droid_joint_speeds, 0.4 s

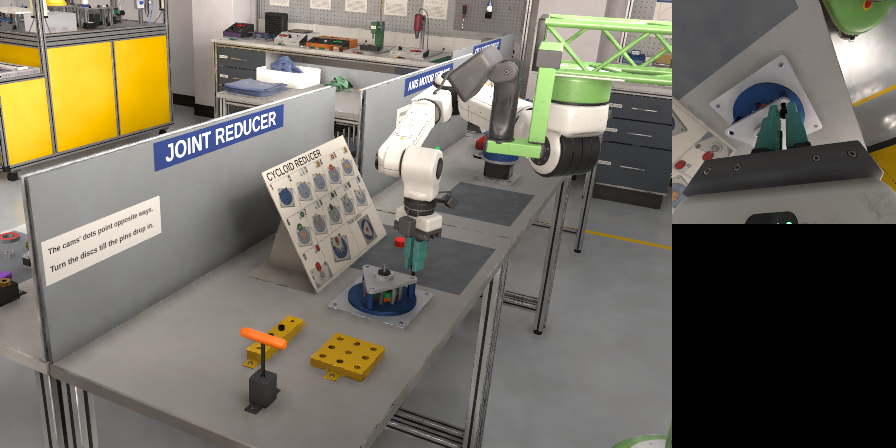R joints 50 98 -106 135 -96 72 -156, 599 55 949, 0 0 -100, -87 49 0, 12. Torso joints 432. Base. Camera 363 1418 1570, 27 -89 -36, -95 -31 4

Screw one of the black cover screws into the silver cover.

[-0.03, 0.00, -0.04, -0.01, -0.02, -0.02, -0.37, 1.00, 0.000, 0.000, 0.000, 0.000]
